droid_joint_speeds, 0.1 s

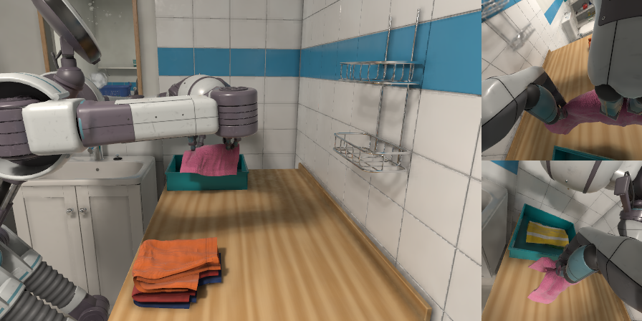R joints 122 5 -87 111 -115 68 -126, 506 329 235, 0 0 -100, 53 85 0, 0, tips 22 49 152, 30 61 153, 6 64 155. L joints 96 70 -57 108 109 -74 -38, 646 318 233, -1 -1 -100, -30 95 -1, 0, tips 20 -42 154, 27 -63 155, 5 -62 154. Torso joints 412. Base. Camera 378 -1032 543, 22 94 -26, 97 -23 1

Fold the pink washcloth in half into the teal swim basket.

[0.01, -0.02, 0.00, 0.01, -0.01, 0.01, 0.02, 1.00, 0.000, 0.000, 0.000, 0.000, 0.000, 0.000, 0.000, 0.000, 0.000, -0.01, 0.03, 0.01, 0.02, 0.01, 0.01, -0.01, 1.00, 0.000, 0.000, 0.000, 0.000, 0.000, 0.000, 0.000, 0.000, 0.000, 0.000, 0.012, 0.155, 0.00]
